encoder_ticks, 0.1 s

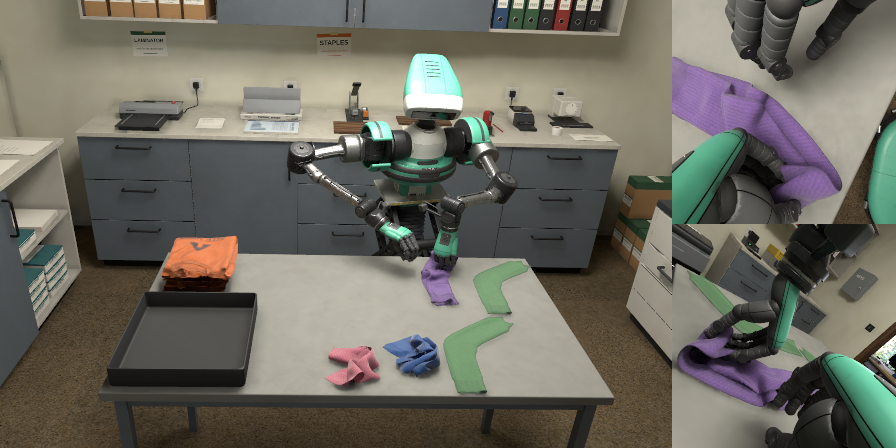R joints 100 87 -113 124 84 -13 -7, 475 -210 55, 29 25 -93, 69 62 38, 20, tips 15 29 124, 21 65 125, 4 65 125, -12 65 121, -28 68 110. L joints 80 2 -74 70 67 -96 21, 467 -72 30, -44 40 -80, -59 55 59, 11, tips 15 -34 124, 21 -59 125, 4 -60 125, -13 -60 122, -28 -62 110. Torso joints 217. Base. Camera 2065 -936 1012, -86 25 -44, 26 96 3
3186,3033,767,3464,3000,1899,1966,20,15,29,124,21,65,125,4,65,125,-12,65,121,-28,68,110,2955,2067,1201,2841,2809,957,2292,11,15,-34,124,21,-59,125,4,-60,125,-13,-60,122,-28,-62,110,217,0,0,2048

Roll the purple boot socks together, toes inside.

3186,3033,767,3465,3000,1899,1967,21,15,30,124,21,65,126,4,65,125,-12,66,121,-28,67,109,2955,2063,1203,2834,2804,968,2289,12,15,-33,124,21,-60,125,4,-60,125,-12,-61,122,-28,-62,110,217,0,0,2048
